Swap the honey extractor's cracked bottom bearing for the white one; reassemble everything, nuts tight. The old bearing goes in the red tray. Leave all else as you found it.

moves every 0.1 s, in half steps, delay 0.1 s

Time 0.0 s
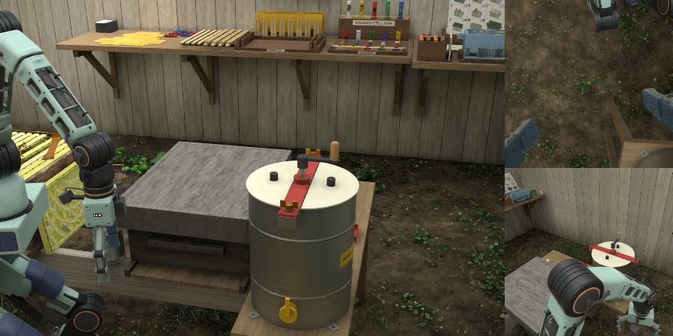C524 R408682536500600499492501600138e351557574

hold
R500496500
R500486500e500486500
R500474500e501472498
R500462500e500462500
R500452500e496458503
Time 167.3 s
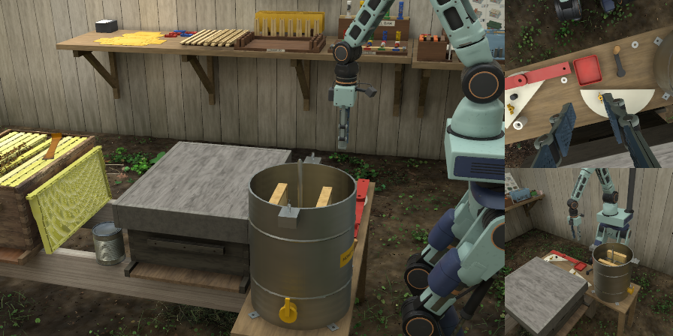C524 R560657673500600501474501403043e607524640

R462428424
R461430422498500499496
R459436418
R459446414
R456454410
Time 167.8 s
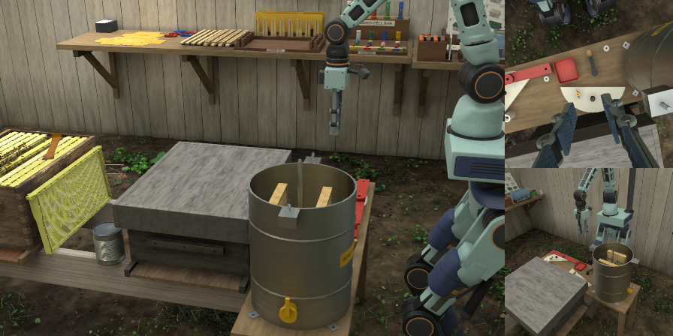C524 R550641652500600500474500403039e616519630

R455462407500500500496
R454470405
R454476402
R452480401
R453482399497500501497
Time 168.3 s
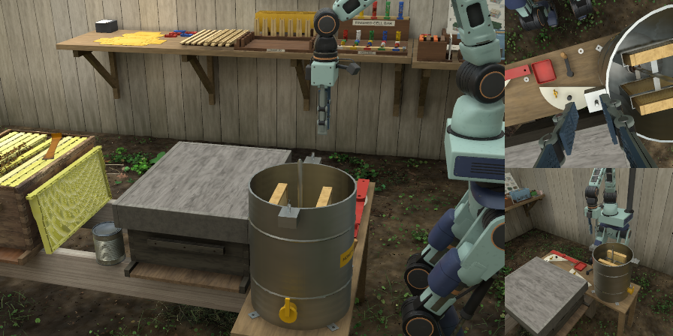C524 R538633626500600501474501404035e614520624

R453484399
R454488402
R452490401
R456494406
R466496426
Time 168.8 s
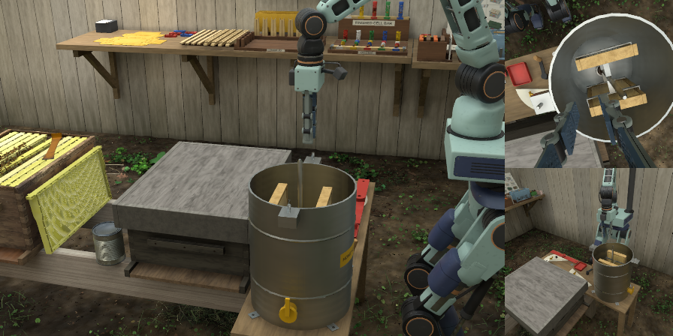C524 R526629599500600500474500404032e604525615

R476498450
R488498476
R496500494
hold
hold
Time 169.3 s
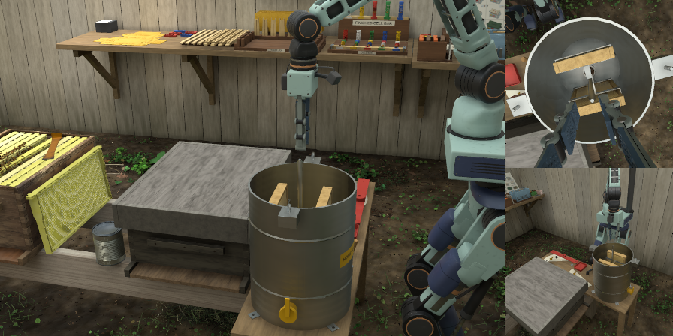C524 R523629592500600500474500404032e601527612

R492516498e490506488
R487536495500502500500
R491558495
R497570501500502500500
R500566500
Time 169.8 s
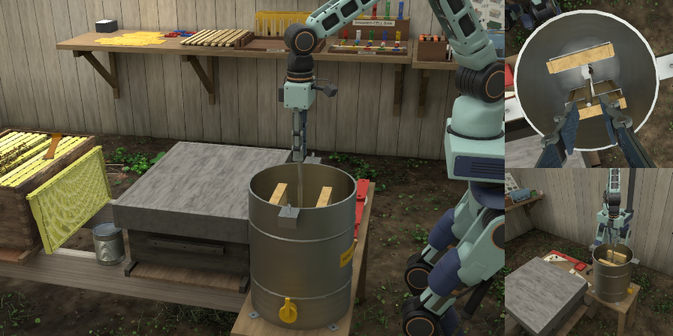C524 R521640592500600500473500404032e596530610

R500556500
R500538500
R502526501
hold
R501504498
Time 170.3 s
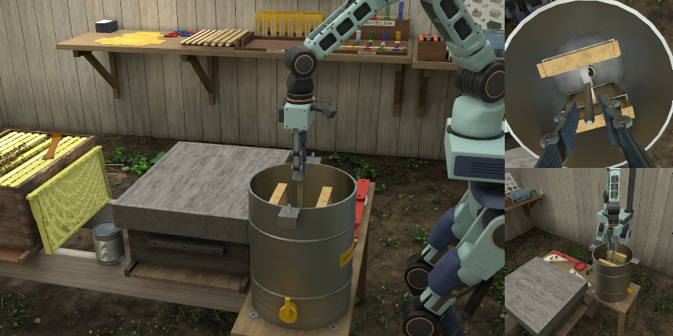C524 R521650592500600500472500404032e593533608

hold
R500500500500500500468
hold
hold
hold
hold
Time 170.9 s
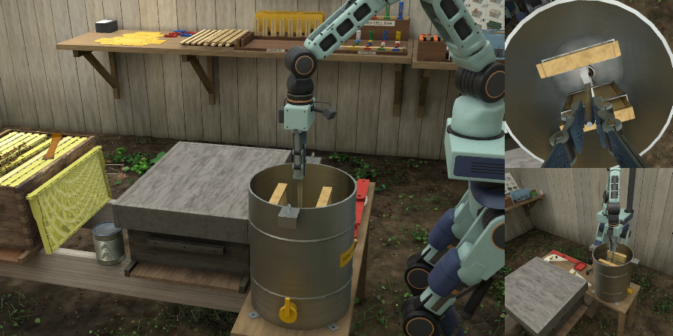C524 R521650592500600500472500404012e593533608

hold
hold
hold
hold
hold
R500480500
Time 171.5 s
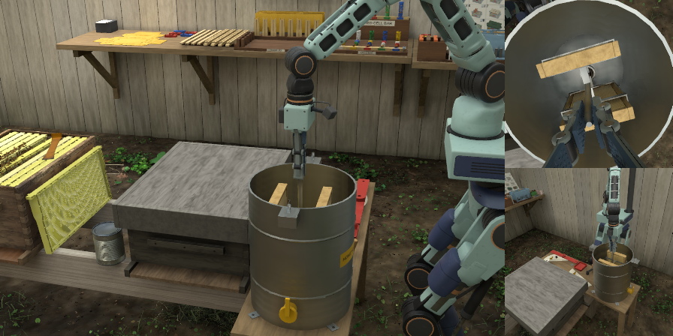C524 R521650592500600500472500404011e593533608

R500458500
R498426499
R498400499
R497374501
R497368501
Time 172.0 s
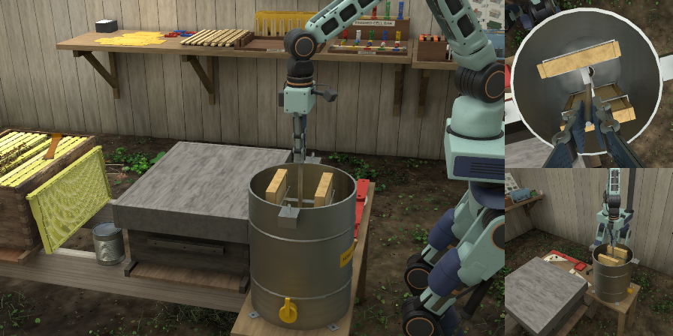C524 R521633592500600500472500404011e599528611

R499370502
R502380501
R500380500
R500380500
R500378500
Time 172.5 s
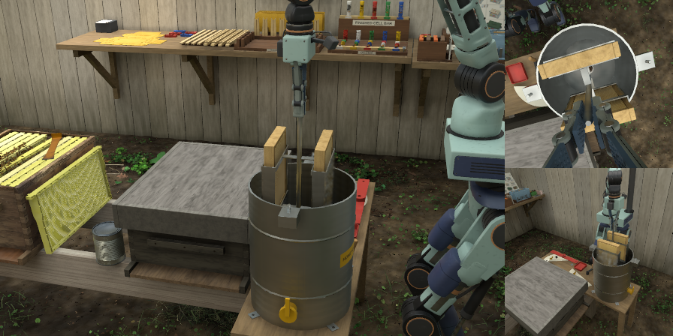C524 R521602592501600500472500404011e605524613

R500378500
R500382500
R500384504499502502500
R504398518499506502500
R508418533499512502500
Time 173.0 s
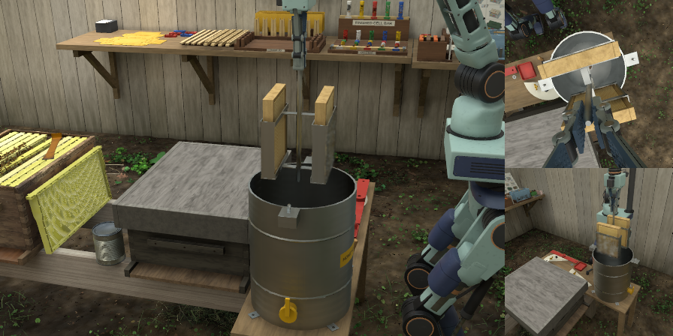C524 R521573594500600499469499405011e604525614

R513442558502520501500
R518462579502526501500
R522476597502532501500
R526482603502534501500
R526486608503536499500
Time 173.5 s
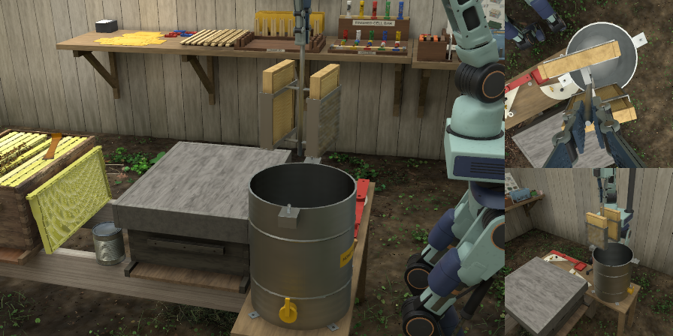C524 R526568618500600500444500417011e610521621

R526486608501536498500
R526486608500538500500
R526486608502538501500
R525486605502536501500
R525488605502536501500
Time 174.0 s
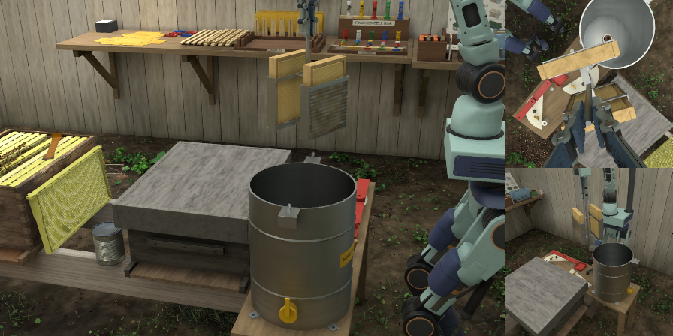C524 R531568644500600500421500439011e614519628

R525490605500536500500
R527494606500536500500
R524508602503536499500
R524524598503534499500
R522542588503530499500
